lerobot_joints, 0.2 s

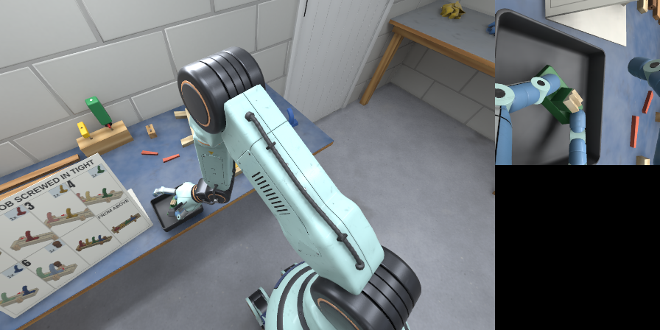R joints -11 47 123 142 47 -120, 468 223 44, 50 58 -65, 87 -31 38, 64, tips 0 -29 146, 54 31 147, -25 15 146. Torso joints 280. Base. Camera 34 173 760, 49 -30 -82, -51 -86 0
{"j1.pos": -11.4, "j2.pos": 47.3, "j3.pos": 123.5, "j4.pos": 141.9, "j5.pos": 47.3, "j6.pos": -120.3, "grip.pos": 45, "thumb_x.pos": 0.0, "thumb_y.pos": -28.7, "thumb_z.pos": 146.3, "index_x.pos": 54.4, "index_y.pos": 31.5, "index_z.pos": 146.7, "middle_x.pos": -24.9, "middle_y.pos": 14.5, "middle_z.pos": 146.4, "t1.pos": 280.0, "forward.pos": 0.0, "left.pos": 0.0, "turn_left.pos": 0.0}

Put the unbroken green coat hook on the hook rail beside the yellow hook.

{"j1.pos": -11.3, "j2.pos": 46.3, "j3.pos": 124.0, "j4.pos": 141.6, "j5.pos": 47.0, "j6.pos": -120.0, "grip.pos": 45, "thumb_x.pos": 0.0, "thumb_y.pos": -29.4, "thumb_z.pos": 146.6, "index_x.pos": 54.4, "index_y.pos": 31.5, "index_z.pos": 146.5, "middle_x.pos": -24.5, "middle_y.pos": 14.4, "middle_z.pos": 146.4, "t1.pos": 280.0, "forward.pos": 0.0, "left.pos": 0.0, "turn_left.pos": 0.0}
